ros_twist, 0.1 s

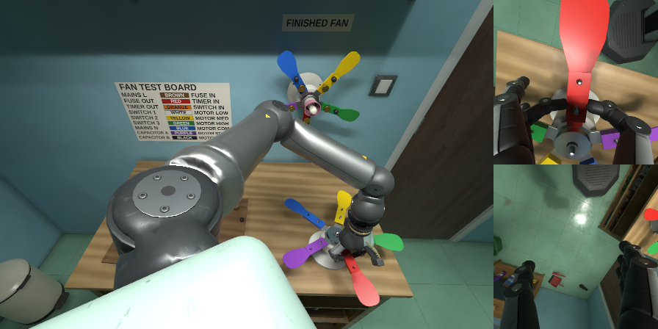R 522 -271 453, 0 0 -100, 0 100 0, 126, tips 0 -75 145, 23 74 147, 0 74 147, -23 74 147. L 514 209 102, 1 -13 -99, -96 27 -4, 25, tips 0 24 129, 23 -77 145, 0 -19 130, -23 -81 144. Base. Head 64 42. Camera 93 75 784, 32 66 -67, 90 -44 0

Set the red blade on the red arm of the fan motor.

right_twist: {linear: {x: 0.000, y: 0.000, z: 0.000}, angular: {x: 0.00, y: 0.00, z: 0.00}}
right_gripper: {position: 0.126}
right_thumb: {thumb_x: 0.000, thumb_y: 0.000, thumb_z: 0.000}
right_index: {index_x: 0.000, index_y: 0.000, index_z: 0.000}
right_middle: {middle_x: 0.000, middle_y: 0.000, middle_z: 0.000}
right_ring: {ring_x: 0.000, ring_y: 0.000, ring_z: 0.000}
left_twist: {linear: {x: 0.002, y: 0.004, z: 0.003}, angular: {x: 0.00, y: 0.00, z: 0.00}}
left_gripper: {position: 0.010}
left_thumb: {thumb_x: 0.000, thumb_y: 0.013, thumb_z: 0.002}
left_index: {index_x: 0.000, index_y: 0.000, index_z: 0.000}
left_middle: {middle_x: 0.000, middle_y: -0.028, middle_z: 0.014}
left_ring: {ring_x: 0.000, ring_y: 0.000, ring_z: 0.000}
cmd_vel: {linear: {x: 0.000, y: 0.000}, angular: {z: 0.00}}
head: {pan: 0.00, tilt: 0.00}
